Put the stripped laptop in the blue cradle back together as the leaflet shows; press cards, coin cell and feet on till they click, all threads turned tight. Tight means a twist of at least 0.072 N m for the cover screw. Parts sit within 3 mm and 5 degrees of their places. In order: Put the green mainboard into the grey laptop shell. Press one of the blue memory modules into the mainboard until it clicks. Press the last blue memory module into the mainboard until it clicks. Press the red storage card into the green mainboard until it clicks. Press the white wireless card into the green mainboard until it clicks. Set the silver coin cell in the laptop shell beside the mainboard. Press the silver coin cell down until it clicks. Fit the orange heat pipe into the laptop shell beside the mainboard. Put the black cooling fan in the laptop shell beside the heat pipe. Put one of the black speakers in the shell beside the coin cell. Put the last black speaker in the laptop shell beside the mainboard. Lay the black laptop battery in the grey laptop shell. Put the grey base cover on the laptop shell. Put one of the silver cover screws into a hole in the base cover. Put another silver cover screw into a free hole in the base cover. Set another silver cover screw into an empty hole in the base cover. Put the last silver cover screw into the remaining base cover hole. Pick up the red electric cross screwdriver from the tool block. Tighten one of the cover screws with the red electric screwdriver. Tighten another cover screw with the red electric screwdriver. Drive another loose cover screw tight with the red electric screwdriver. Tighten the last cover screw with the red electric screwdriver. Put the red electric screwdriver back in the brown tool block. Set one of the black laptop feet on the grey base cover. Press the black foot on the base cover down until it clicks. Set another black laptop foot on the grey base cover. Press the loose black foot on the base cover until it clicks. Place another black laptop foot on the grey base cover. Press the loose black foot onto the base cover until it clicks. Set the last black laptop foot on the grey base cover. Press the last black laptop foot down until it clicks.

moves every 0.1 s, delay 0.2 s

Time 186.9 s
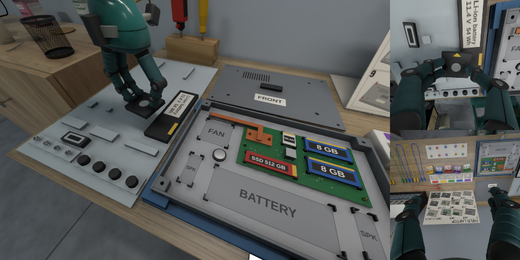C549 R617438264500600501407499537126t500425646i512574647m488574647e619415197 L480542309499600501588501452038t500528646i512473647m488473647e410460316 E522549

L558504480500493499500
L552506483500494500500
L535511489500496500500
L517514495
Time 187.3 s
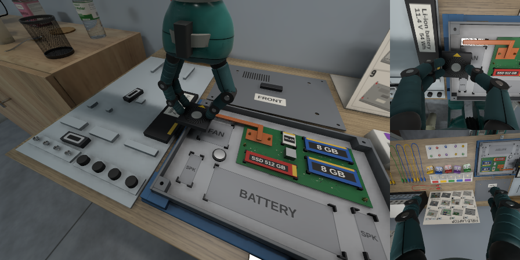C549 R617438264500600501407500537126t500425646i512574647m488574647e619415197 L506543301499600500592501461038t500528646i512473647m488473647e437467321 E522549

L505510498
hold
hold
hold
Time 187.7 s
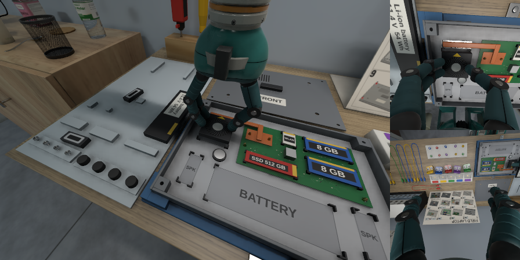C549 R617438264500600501407499537126t500425646i512574647m488574647e619415197 L510547300500600501593501463038t500528646i512473647m488473647e442471321 E522549

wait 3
L499504500
L499507501500499500500
L500507501
L500505500
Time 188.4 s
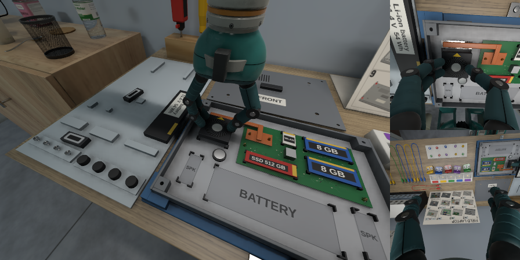C549 R617438264500600501407499537126t500425646i512574647m488574647e619415197 L510548300500600501593500463038t500528646i512473647m488473647e441472321 E522549

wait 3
L500499500t500487497i500509498m500509498
Lt500494498i500504499m500504499
Lt500501500i500498500m500498500
Lt500504500i500496500m500496500
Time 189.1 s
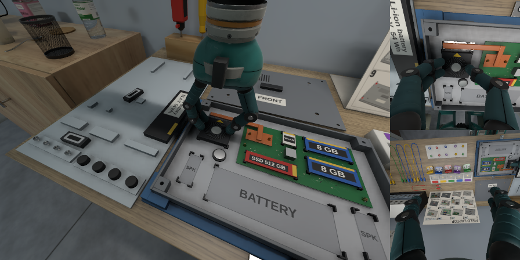C549 R617438264500600501407499537126t500425646i512574647m488574647e619415197 L510550300500600501593500464038t500528646i512473647m488473647e441472321 E522549

Lt500505500m500496500
Lt500504500
hold
hold
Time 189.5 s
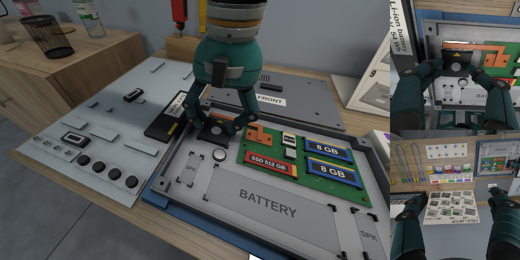C549 R617438264500600501407499537126t500425646i512574647m488574647e619415197 L510549300500600501593500464045t500532645i512470647m488470647e441472321 E522549

L497492502
L492484506t500496500i500504500m500504500
L479484515500502500500t500488500i500512500m500512500
L465490523500503500500t500488500m500512500e461482499
L456495530500503500500i500507500m500508500
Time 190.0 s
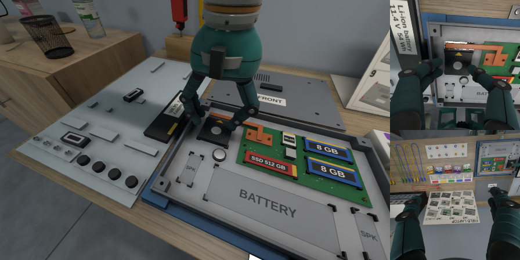C549 R617438264500600501407499537126t500425646i512574647m488574647e619415197 L507545302500600501593500463044t500531645i512471647m488470647e436468321 E522549

L452498532500504500500t500488496i500510497m500510497
L451500533500505500500t500497500i500503500m500503500
L452500533500506500500t500487495i500511497m500511497
L452501533500505501500t500475487i500520492m500521492
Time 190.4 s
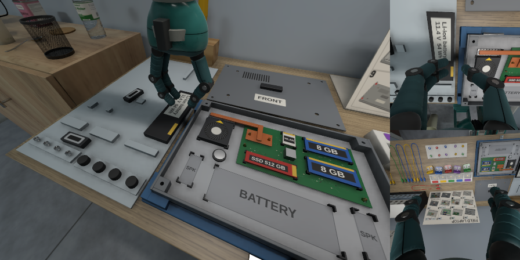C549 R617438264500600501407499537126t500425646i512574647m488574647e619415197 L488543315500600501591500458017t500517644i512483645m488483646e414462318 E522549

L453501533500505501500t500496499i500503499m500504499
L456502530500504500500t500511505i500493503m500492503
L462504526500503500500e478491487
L475508517m500492503e489496493
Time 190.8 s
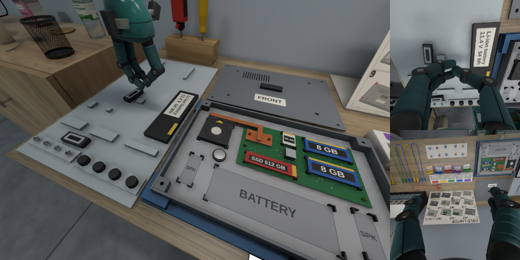C549 R617438264500600501407499537126t500425646i512574647m488574647e619415197 L469543327500600501588501452000t500502638i512494642m488495642e402459312 E522549

L487510510e497501498
L495507504
hold
hold
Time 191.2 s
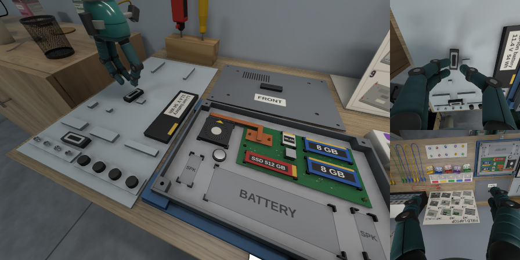C549 R617438264500600501407499537126t500425646i512574647m488574647e619415197 L457547336500600500586500449017t500518645i512484646m488483647e395457308 E522549

hold
hold
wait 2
L500508499
L499515499
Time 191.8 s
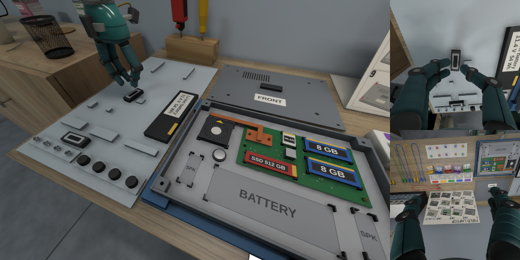C549 R617438264500600501407499537126t500425646i512574647m488574647e619415197 L457547336500600501586501449018t500518645i512484646m488483647e395457308 E522549

L499516499
L500513500
hold
L500502500
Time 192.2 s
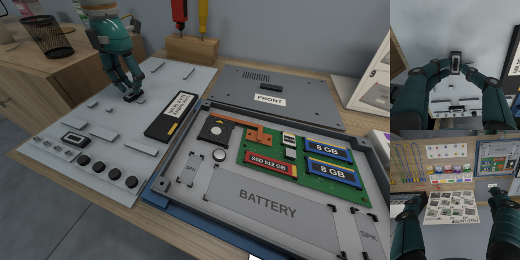C549 R617438264500600501407499537126t500425646i512574647m488574647e619415197 L457553335500600500586501449018t500518645i512484646m488483647e396460309 E522549

hold
Lt500495500i500505500m500505500
hold
Lt500495500m500505500
Lt500495500i500505500m500506500
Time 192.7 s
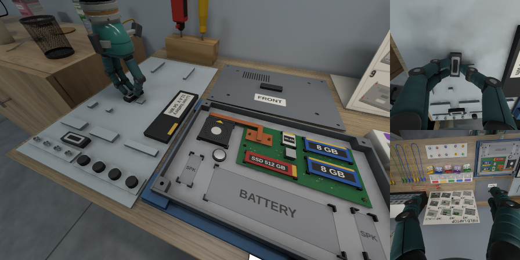C549 R617438264500600501407499537126t500425646i512574647m488574647e619415197 L457553335500600501586501449012t500515646i512486647m488486647e397460309 E522549

Lt500495500i500505500m500506500
Lt500495500i500505500m500506500
Lt500499500i500501500m500501500
Lt500495498i500503498m500504498
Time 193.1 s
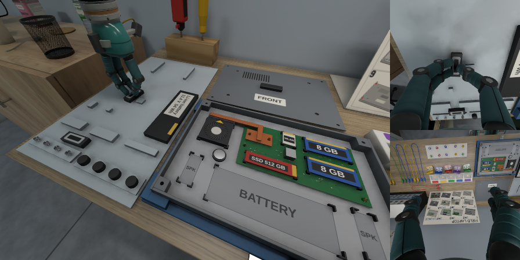C549 R617438264500600501407499537126t500425646i512574647m488574647e619415197 L457553335500600501586501449005t500512646i512490647m488490647e396460309 E522549

Lt500491496i500506497m500507497
Lt500488494i500509496m500510495
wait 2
L500495500m500510496
L501487499
L506477492
L514473481500499500500
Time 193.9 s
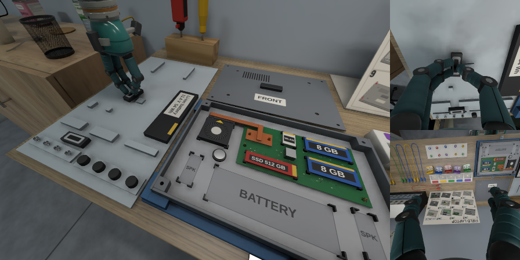C549 R617438264500600501407499537126t500425646i512574647m488574647e619415197 L457550335500600501586501449005t500511646i512490647m488490647e396459309 E522549

L523478468500497501500
L531488457500497501500
L534496453500496500500e522505513
L535499452499496500500
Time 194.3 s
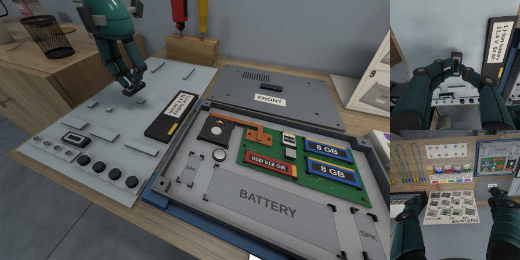C549 R617438264500600501407499537126t500425646i512574647m488574647e619415197 L467542322499600501588501452005t500511646i512490647m488490647e399457310 E522549

L535500452499496500500
L534500452500495500500
L534500452500495500500
L534502453499496500500
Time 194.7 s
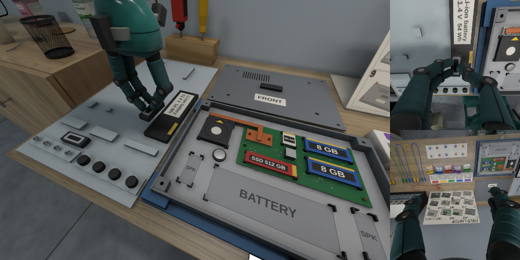C549 R617438264500600501407499537126t500425646i512574647m488574647e619415197 L482542301499600501591501458005t500511646i512490647m488490647e413462317 E522549

L531505457499497500500e551518508
L527508463500498499500
L517511476500498499500
L507513489
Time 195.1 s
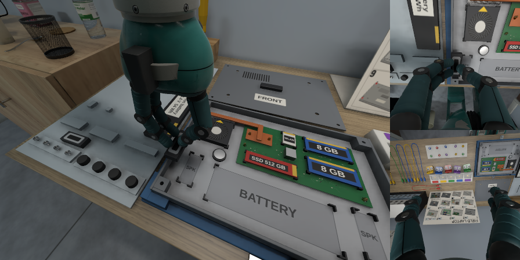C549 R617438264500600501407499537126t500425646i512574647m488574647e619415197 L496543283499600501592501462005t500511646i512490647m488490647e434471321 E522549

L502509497
hold
L500500500
hold
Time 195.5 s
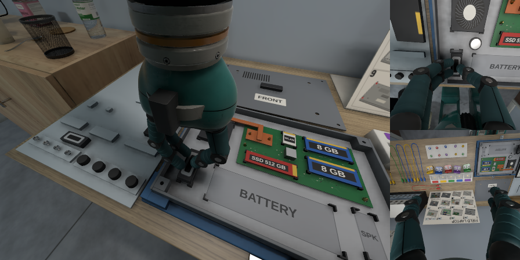C549 R617438264500600501407499537126t500425646i512574647m488574647e619415197 L498547280500600501593500463005t500511646i512490647m488490647e438474320 E522549

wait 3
L500503501
L500505502
L500506501
L500504500
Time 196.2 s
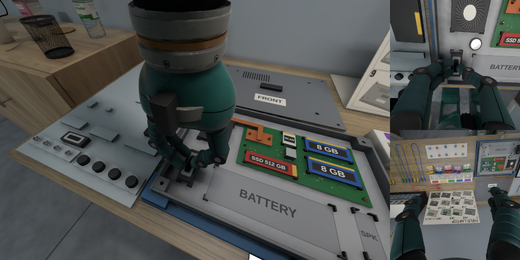C549 R617438264500600501407499537126t500425646i512574647m488574647e619415197 L498548280500600501593500463005t500511646i512490647m488490647e437475320 E522549

L500502500
L500501500
hold
hold
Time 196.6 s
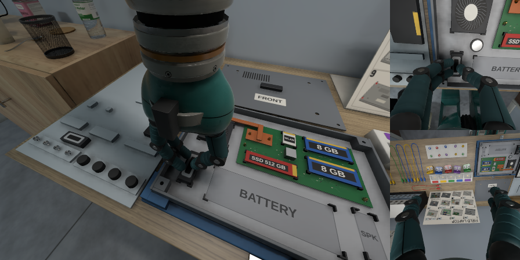C549 R617438264500600501407499537126t500425646i512574647m488574647e619415197 L498549280500600501593500463005t500511646i512490647m488490647e437476320 E522549

L500499500t500489495
Lt500492496i500506497m500506497
Lt500499499i500500499m500500499
Lt500503500i500497500m500496500
Lt500504500i500496500m500496500
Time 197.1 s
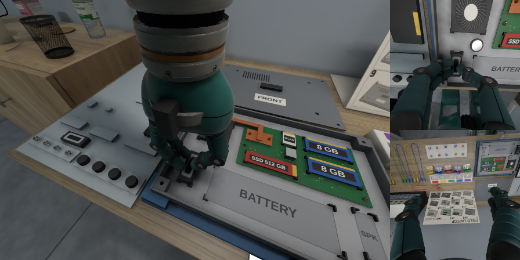C549 R617438264500600501407499537126t500425646i512574647m488574647e619415197 L498549280500600501593500463005t500512646i512490647m488490647e437476320 E522549

Li500496500m500496500
hold
Li500499500m500499500
L499498500
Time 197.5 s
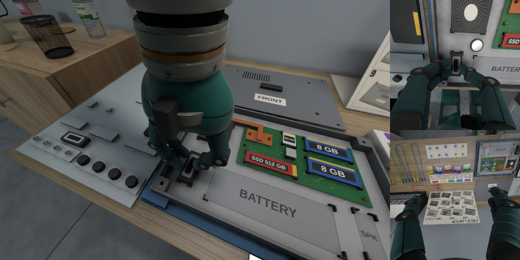C549 R617438264500600501407499537126t500425646i512574647m488574647e619415197 L498549280500600501593500463013t500515646i512486646m488486647e437476320 E522549

L495491502500502501500
L488485504500505501500t500503500i500497500m500497500
L473486508500514500500
L460490512500525500500i500498500m500498500
L456495512500531500500
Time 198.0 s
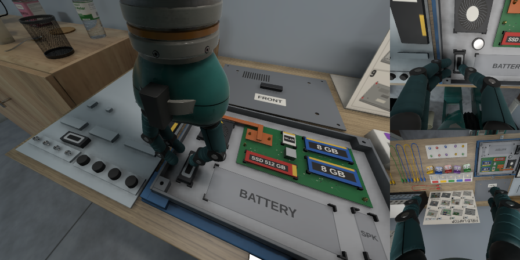C549 R617438264500600501407499537126t500425646i512574647m488574647e619415197 L495546281499600501592501460014t500516646i512485647m488485647e435473321 E522549

L461498511500531500500e456477490
L474500507499522500500
L487500504500512500500
L495501500500508500500e502485501
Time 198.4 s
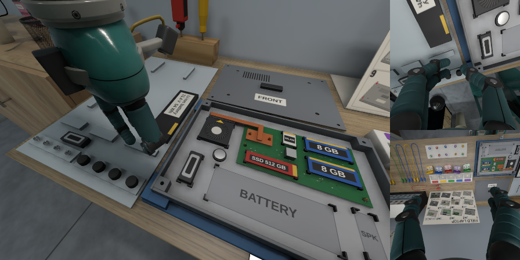C549 R617438264500600501407499537126t500425646i512574647m488574647e620415197 L476543286500600501564501424018t500518646i512483647m488483647e412462317 E522549

L496501500499508500500e519459505
L493500502500507501500e528442505
L492499503500505501500e529444501
L491500503500505501500e529452498
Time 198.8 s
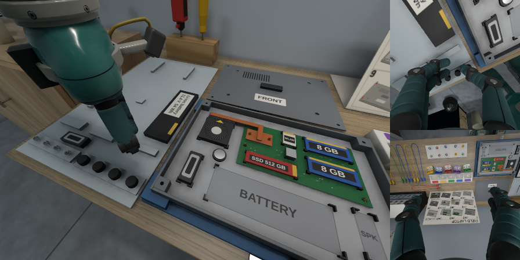C549 R617438264500600501407500537126t500425646i512574647m488574647e620415197 L474543287500600501554501416018t500518646i512483647m488483647e418446318 E522549

L490500504500506501500e530458495
L491499503500506501500e530465493
L491499503500507501500e528471492
L487500503499510501500e521475492
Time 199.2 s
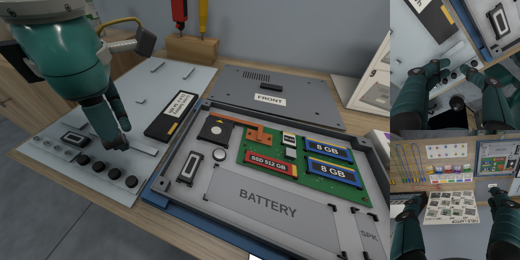C549 R617438264500600501407500537126t500425646i512574647m488574647e619415197 L470543288499600501546501411018t500518646i512483647m488483647e430428316 E522549

L489500502499508501500e512486494
Le503495498
hold
hold
